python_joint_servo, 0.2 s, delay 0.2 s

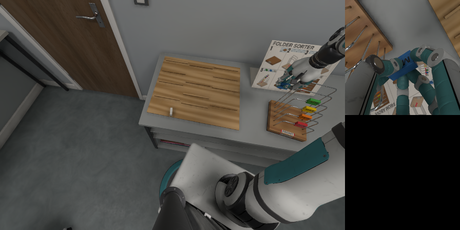R joints 7 19 98 4 57 -23, 619 -48 232, 12 4 -99, 96 24 13, 10, tips 0 -13 147, 29 -8 151, 7 11 149, -7 11 148, -27 -8 150. Torso joints 641. Base. Camera -4 217 765, 37 21 -90, 49 -87 0
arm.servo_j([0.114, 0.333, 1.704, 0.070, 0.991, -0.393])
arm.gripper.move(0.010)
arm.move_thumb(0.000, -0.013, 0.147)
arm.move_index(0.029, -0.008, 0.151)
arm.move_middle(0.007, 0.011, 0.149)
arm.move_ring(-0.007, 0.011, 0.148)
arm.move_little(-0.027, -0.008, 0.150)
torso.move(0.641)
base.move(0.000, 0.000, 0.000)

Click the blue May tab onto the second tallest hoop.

arm.servo_j([0.311, 0.369, 1.589, 0.097, 1.016, -0.537])
arm.gripper.move(0.000)
arm.move_thumb(0.000, 0.002, 0.138)
arm.move_index(0.017, -0.005, 0.147)
arm.move_middle(0.002, -0.001, 0.143)
arm.move_ring(0.000, -0.003, 0.140)
arm.move_little(-0.015, -0.005, 0.146)
